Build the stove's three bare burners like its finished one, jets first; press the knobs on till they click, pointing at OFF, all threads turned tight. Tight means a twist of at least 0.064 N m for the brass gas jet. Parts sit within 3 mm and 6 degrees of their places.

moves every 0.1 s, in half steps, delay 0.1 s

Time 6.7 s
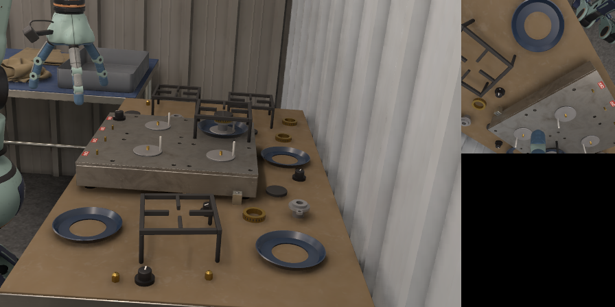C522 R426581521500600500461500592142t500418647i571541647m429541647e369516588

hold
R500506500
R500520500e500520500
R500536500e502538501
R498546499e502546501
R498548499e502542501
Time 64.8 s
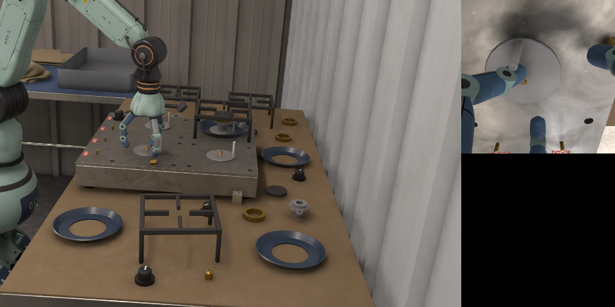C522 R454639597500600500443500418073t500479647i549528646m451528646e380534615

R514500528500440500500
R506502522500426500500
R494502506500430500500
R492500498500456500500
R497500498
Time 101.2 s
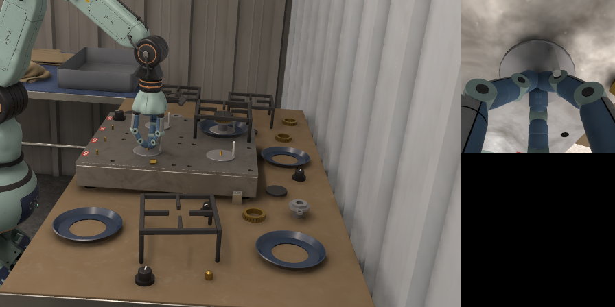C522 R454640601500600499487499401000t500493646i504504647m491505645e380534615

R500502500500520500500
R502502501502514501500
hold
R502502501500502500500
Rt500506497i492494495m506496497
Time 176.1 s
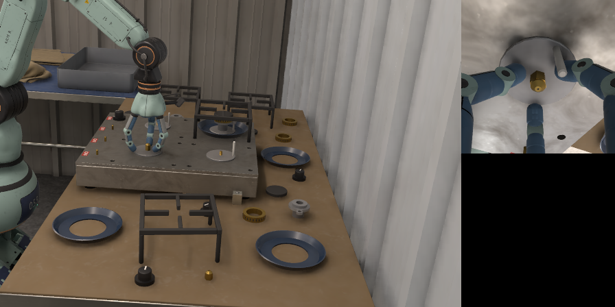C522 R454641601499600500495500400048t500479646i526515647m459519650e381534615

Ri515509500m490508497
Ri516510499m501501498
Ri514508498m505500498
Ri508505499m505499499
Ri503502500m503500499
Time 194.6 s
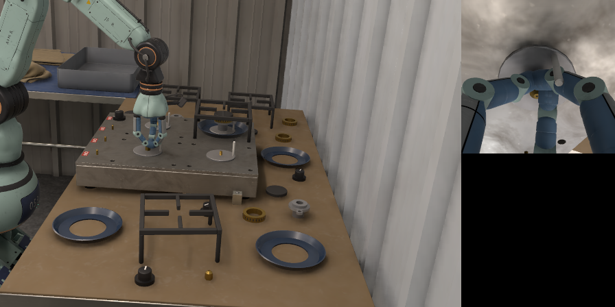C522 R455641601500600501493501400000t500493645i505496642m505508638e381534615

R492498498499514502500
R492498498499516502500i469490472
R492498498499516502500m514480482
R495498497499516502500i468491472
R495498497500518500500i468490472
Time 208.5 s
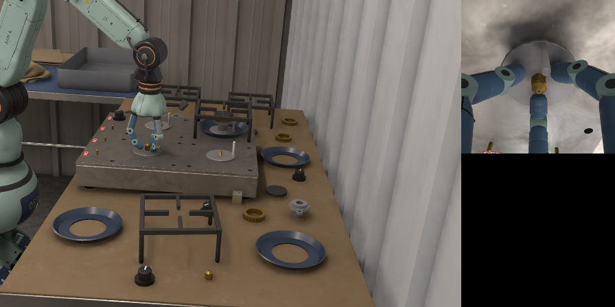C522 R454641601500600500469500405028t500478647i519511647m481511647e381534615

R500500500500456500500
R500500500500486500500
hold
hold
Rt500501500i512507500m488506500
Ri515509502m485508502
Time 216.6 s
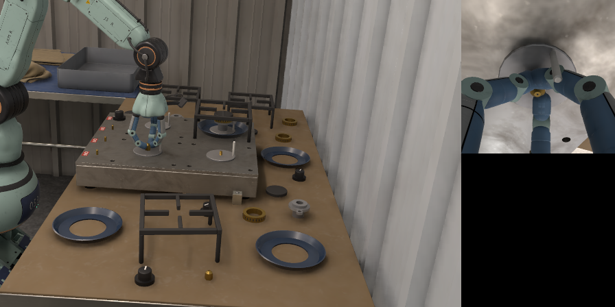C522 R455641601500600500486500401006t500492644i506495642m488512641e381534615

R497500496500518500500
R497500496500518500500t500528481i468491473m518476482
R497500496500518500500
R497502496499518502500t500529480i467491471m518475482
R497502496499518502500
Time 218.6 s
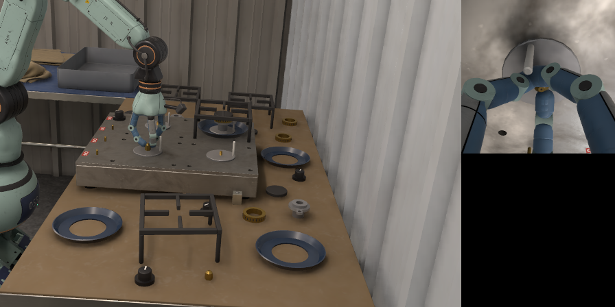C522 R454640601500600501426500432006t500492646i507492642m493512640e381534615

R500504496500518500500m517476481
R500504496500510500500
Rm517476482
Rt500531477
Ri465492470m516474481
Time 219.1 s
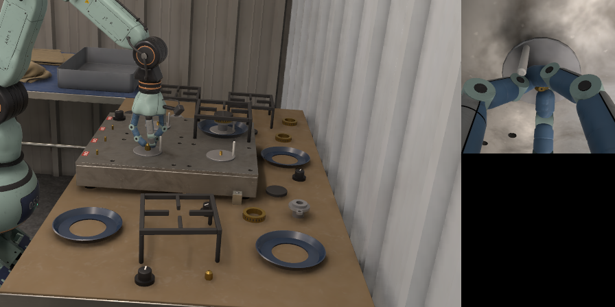C522 R454640601500600501419500441006t500492646i507491642m494512640e381534615

R501500498
Rm517476482
hold
Rt500531477
R501500498i463492469
Rm516476481
R501500498
Ri463493468
Rt500529479i465492469m517478482
Rt500514491i483496488m509491493
Rt500498500i503502500m499500500
Rt500495500i505503500m498501500
Rt500493500i508505501m496502500
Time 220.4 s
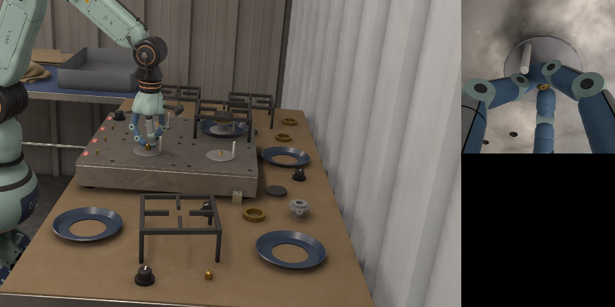C522 R454640602500600501419500441007t500492646i509491642m495512640e380533615

Rt500487500i514512502m488504503
Ri509515503m482506505
Ri505514503m485502505
Ri500509502m494498503
Ri499505501m502495502
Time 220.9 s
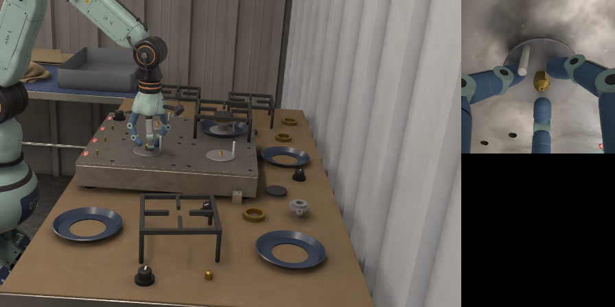C522 R454640601500600501419500442033t500477646i522507645m478517645e380533615

Rm505495501
Ri499501500
Rt500501500
Ri499500500
hold
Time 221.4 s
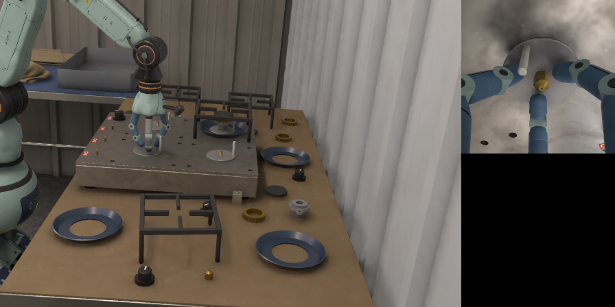C522 R454640601500600501419500441029t500478646i520511646m481511647e380533615

Ri499500500
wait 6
R499502497500466500500
R500504496498434499500
R499502497500424500500
R500500500500422500500
R500500500500420500500
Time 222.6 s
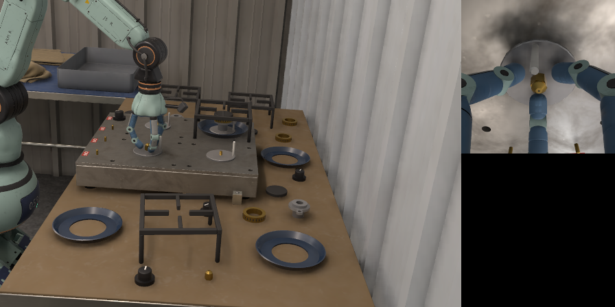C522 R454641601500600500448500415028t500478646i520511646m481511647e381534615

R500500500500426500500
R500500500500456500500
hold
R500500500500498500500
hold
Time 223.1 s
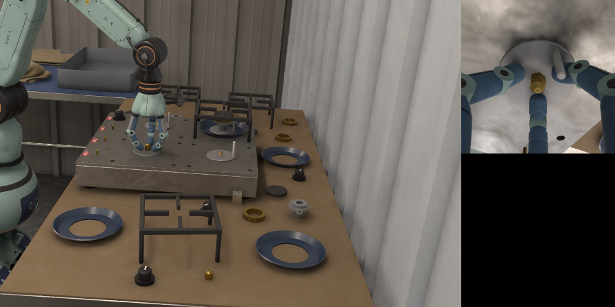C522 R454641601500600500496500400028t500478646i520511646m481511647e381534615

Rt500504500i496498500m504498500
hold
Ri496498500m504497500
Rt500504501i496498500m504497500
Ri496498500m504497500
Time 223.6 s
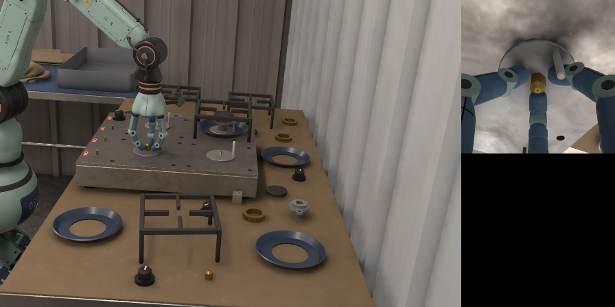C522 R454641601500600500496500400020t500482646i516509646m485509647e381534615

Rt500504500i496497500m505498500
Rt500506500i496497500m500500499
Ri496497500
Rt500500499i496498500
Rt500512493i486492491m517490491
Rt500521487i476486481m528484481
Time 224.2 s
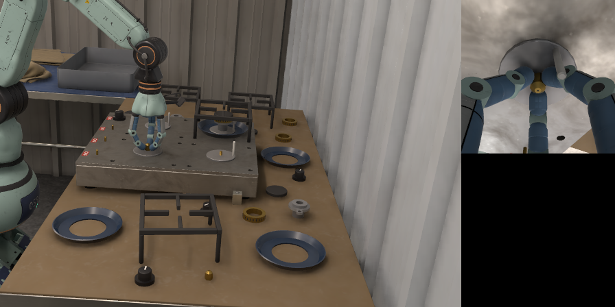C522 R454641601500600500496500400012t500487648i511506647m486508647e381534615

Rt500523486i474485479m529483479
Ri474487480
Rm527483480
hold
Rm526482480
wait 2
Rt500525484i471486476m529480476
R500500500500508500500t500528482i468484472m532479472
R500500500500516500500t500530479i465483468m535477468
R500498500500518500500
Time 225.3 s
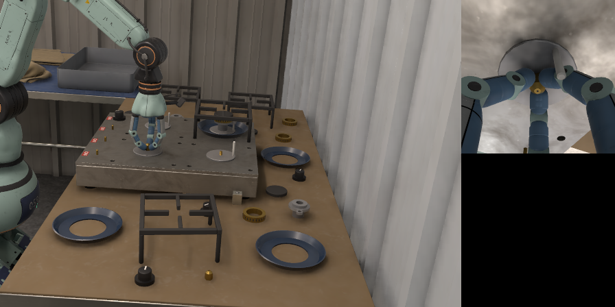C522 R454641601500600500494500400008t500488646i509504646m489508646e381534615

R500498500500518500500
R500498500500520500500m534475468
R498498499500520500500t500525484i470488475m529476475
R497498501500518500500t500522486i472490479m526477477
R497498501500518500500t500525484i470490476m530475473
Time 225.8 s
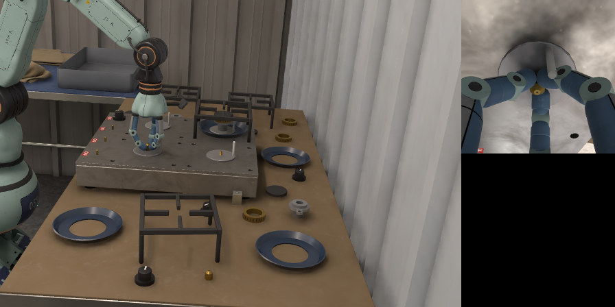C522 R454641601500600500476500403007t500489645i508502645m489509646e381534615

R497500501500518500500t500527481i467488472m533473468
R496500503500518500500t500528480i466488470m533472466
R496498503500518500500m533470466
R496498503500518500500i466490471
R496498503500518500500m531468465
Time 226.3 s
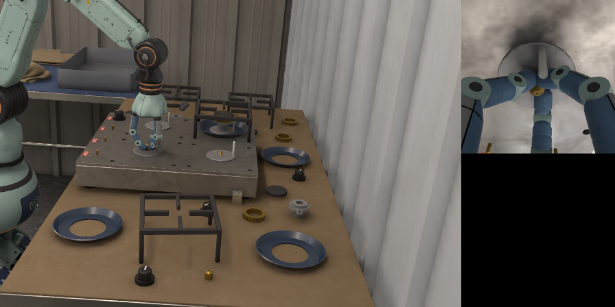C522 R454641601500600500460500409005t500490645i508501644m491511646e381534615

R496498503500518500500
R496498503500518500500i466493472m529467467
R496498503500518500500
R496498503502518501500i466494472m528466466
R496498503502518501500i466495473m527465466
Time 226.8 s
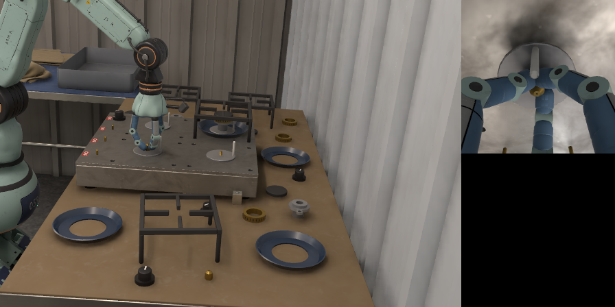C522 R454641600500600500445500417005t500490645i508500644m492512646e381534615

R495498504500514500500
R495498504500508500500i466497474m526463466
R495498504500506500500
R495498504500508500500
R495498504500508500500t501528480i466499474m526462465
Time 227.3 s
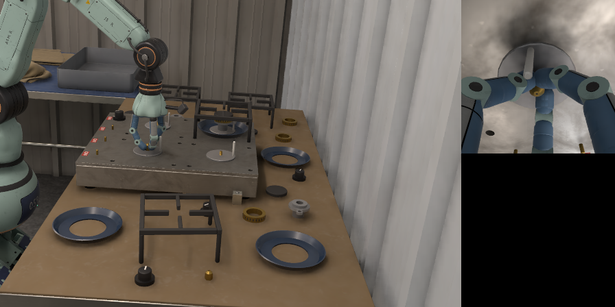C522 R454641600500600500436500423005t500490645i508500644m492512646e381534615

R495498504500506500500
R499500502500498500500t501528480i466500475m525461464
hold
Rt501528480i466501476m525460464
Rt501527480i466502476
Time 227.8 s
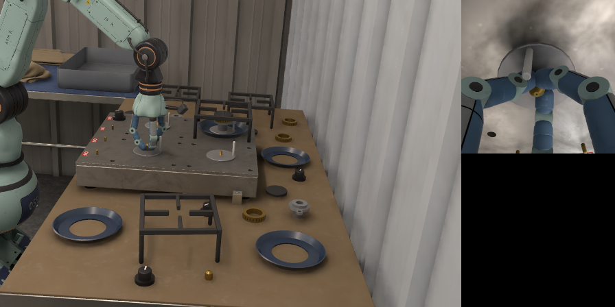C522 R455641600500600500434500424005t500491645i507500644m492512646e381534615

Rt501527480m525459463
Rt501520488i473499483m523467473
Rt500506497i493499496m508491495
Rt500499500i501501500m499501500
Rt500497500i502502500m497501500
Rt500495500i504504500m495501500
Rt500491501i508508501m492500501
Ri509510501m491500500
Ri506507502m494497501
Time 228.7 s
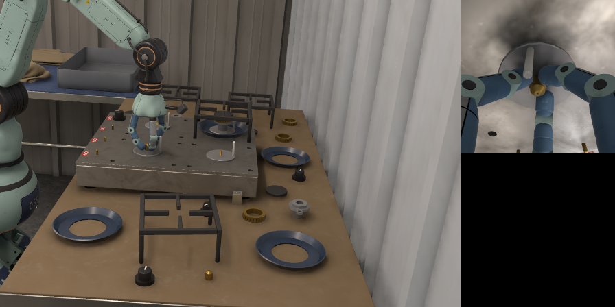C522 R454641601500600500434500425017t500484645i513504645m487514646e381534615

Ri502503501m498497500
Rm500497500
hold
hold
R496498503500470500500
R494494503500438500500
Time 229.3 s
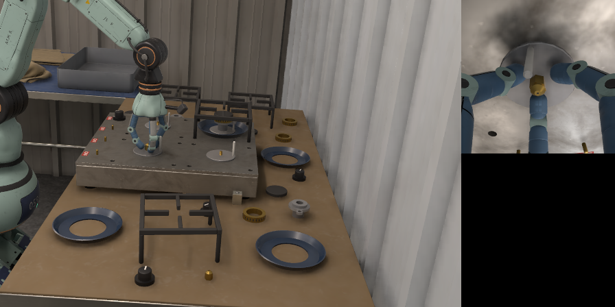C522 R454641601500600500434500425026t500479646i519511646m482511646e381534615

R495496504500426500500
R499498502500428500500
R500500500502442501500
R500500500502458501500
R500500500500478500500
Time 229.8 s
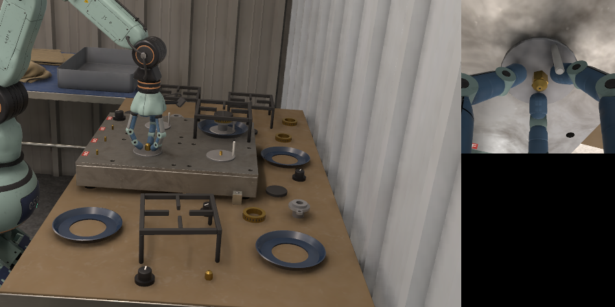C522 R453640601500600500489500401026t500479646i518511646m482511646e380533615

hold
hold
R499502497t500504500i496498500m504497500
R500502496
Rt500504500m504498500
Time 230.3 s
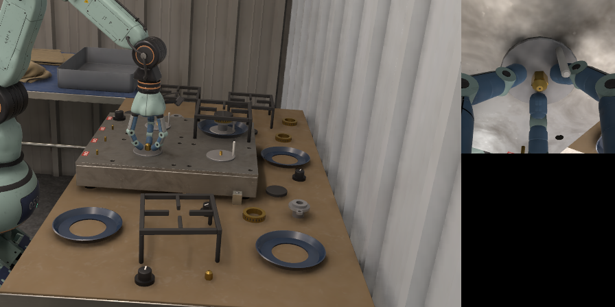C522 R453641601500600500499500400024t500480646i518510646m483510646e380533615

Rt500504500i496498500m504498500
Rt500504500i496498500m504498500
Rt500504500i496498500m504497500
Rt500499500i496497500m504497500
Rt500503499i496497498m505497498
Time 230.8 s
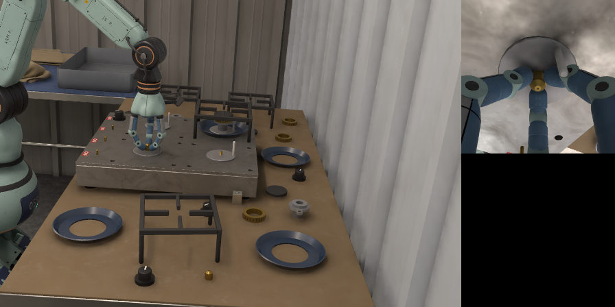C522 R453641601500600500499500400012t500486647i512507647m488507647e380533615

Rt500511494i487492491m514492490
Rt500519489i478488484m523487483
Rt500521488i476486482m525486481
hold
Rt500519489
Rm524485482
Rt500514493i482490489m517489488
Rt500513493i483491489
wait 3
R502498501500506500500t500516491i480489486m520487485
R502498501500512500500t500517491i479489486m521487485
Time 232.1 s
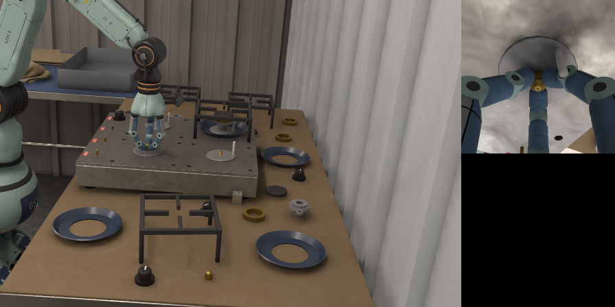C522 R453641601500600500499500400008t500487646i511506646m490506646e380533615

R500498500500514500500t500518490i477488484m522486483
R501498498501514498500t500520488i475486481m525484480
R503498499500514500500t500523486i472485478m527482477
R502498501500514500500t500524484i470485476m528481475
R503498499500510500500t500524485
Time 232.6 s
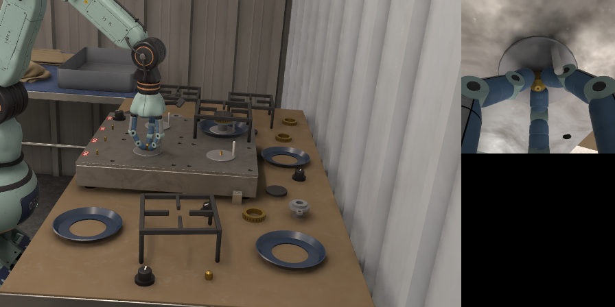C522 R453641601500600500487500401008t500488646i511505646m491507646e380533615

R503498499500508500500m527480476
hold
R503498499498504499500
R503498499498506499500
R503498499500506500500i469487476m526479476
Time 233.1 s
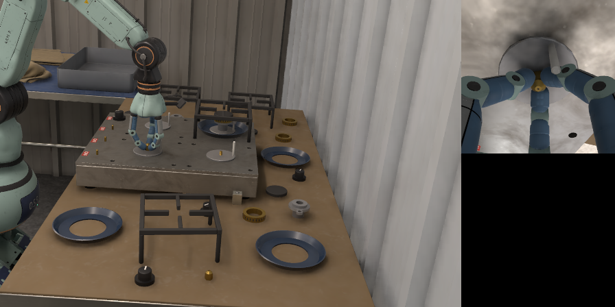C522 R453641601500600500481500402008t500488645i511505646m491507646e380533615

R503498499501506498500
R503498499501506498500
R503498499500506500500
hold
R503498499500504500500
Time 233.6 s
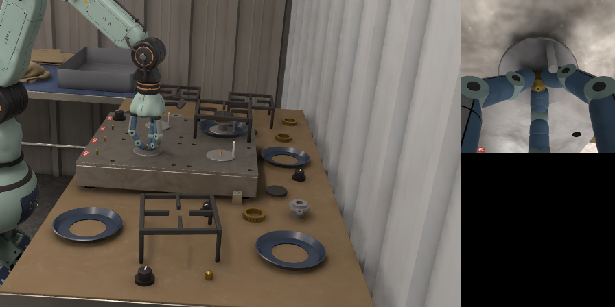C522 R453641601500600500476500403008t500488645i511505646m491507646e380533615

R500500500500500500500
Ri469487476m526478476
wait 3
Rt500517491i477490485m520485485
Rt500505498i492497497m506495497
Rt500499500i501501500m499500500
Rt500497500i503502500m497501500
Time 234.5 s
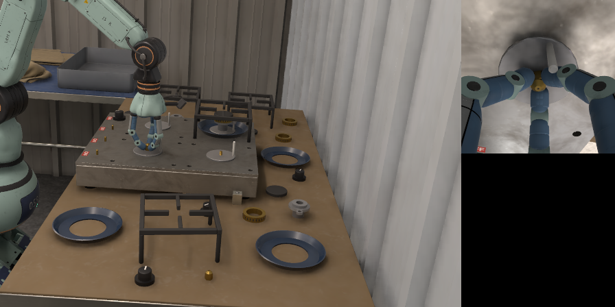C522 R453641601500600500476500403009t500487646i512506646m490507646e380533615

Rt500495499i504503499m495503499
Rt500493500i505504500m492503500
hold
Rt500497501m496501501
hold
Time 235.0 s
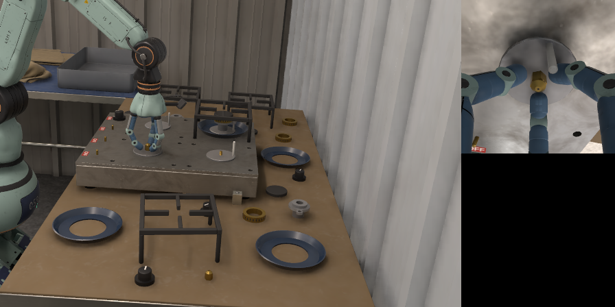C522 R453641601500600500475500403025t500479646i518510646m482511646e380533615

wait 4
R500502500
hold
hold
R500498500t500499500i501501500m499500500
R500486500t500493500i506504500m493503500
R500470500
R499444506500496500500m496503500
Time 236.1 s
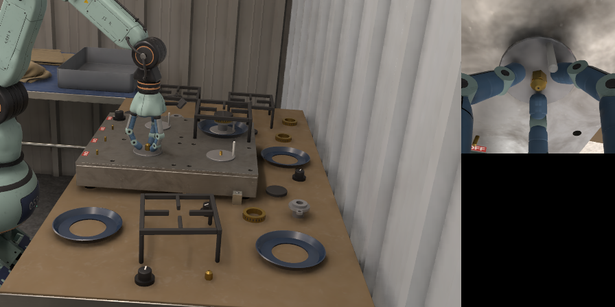C522 R453640601500600500475500403030t500477647i520511646m480511647e380533615

R497426514500490500500m499501500
R493440542498472499500
R489466572498454499500
R486486602498434499500
R484498619497420496500
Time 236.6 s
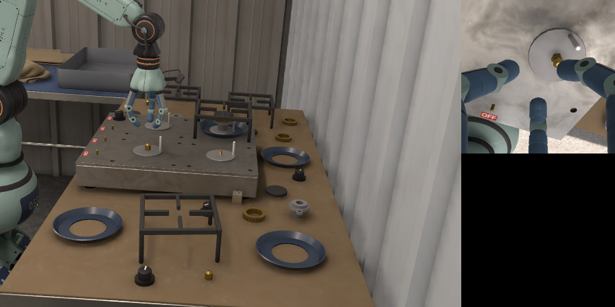C522 R452626610501600499496499400040t500472647i524514646m476514647e371531617

R480502629497414496500
R480500633497414498500
R482500634497412498500
R481502632496414500500
R480502633496414500500
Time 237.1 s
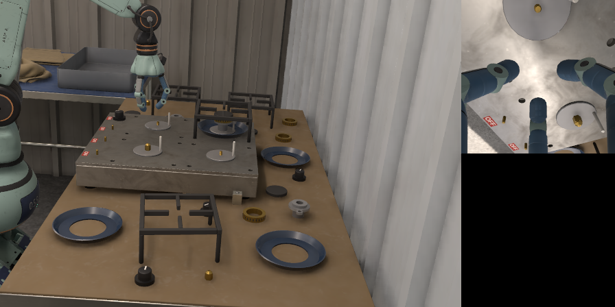C522 R448625645505600496569494427040t500472647i524514646m476514647e369530619

R481502632496414500500
R481502632495412502500
R480502633493412501500
R481502636493412501500
R482502634492414502500
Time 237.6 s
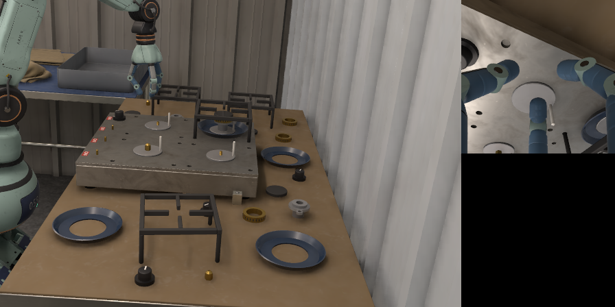C522 R443625677508599495599491494040t500472647i524514646m476514647e377533629

R483502633490414501500
R480502633490412501500
R481502632490414501500
R481502632489416503500
R481502632487416502500
